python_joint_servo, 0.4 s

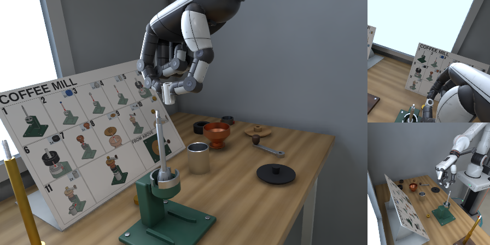R joints -16 -3 124 18 21 -3, 570 226 1037, 0 36 -93, 100 3 1, 3, tips 25 48 154, 26 81 156, 9 64 89, -14 61 79, -31 60 72. Torso joints 507. Base. Camera 230 577 1168, 62 -70 -35, -77 -64 -8
arm.servo_j([-0.283, -0.048, 2.166, 0.312, 0.371, -0.060])
arm.gripper.move(0.003)
arm.move_thumb(0.025, 0.048, 0.154)
arm.move_index(0.026, 0.081, 0.156)
arm.move_middle(0.009, 0.064, 0.089)
arm.move_ring(-0.014, 0.061, 0.079)
arm.move_little(-0.031, 0.060, 0.072)
torso.move(0.507)
base.move(0.000, 0.000, 0.000)

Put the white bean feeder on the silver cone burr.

arm.servo_j([-0.289, -0.049, 2.158, 0.336, 0.395, -0.097])
arm.gripper.move(0.000)
arm.move_thumb(0.025, 0.053, 0.153)
arm.move_index(0.026, 0.077, 0.155)
arm.move_middle(0.009, 0.064, 0.088)
arm.move_ring(-0.014, 0.060, 0.080)
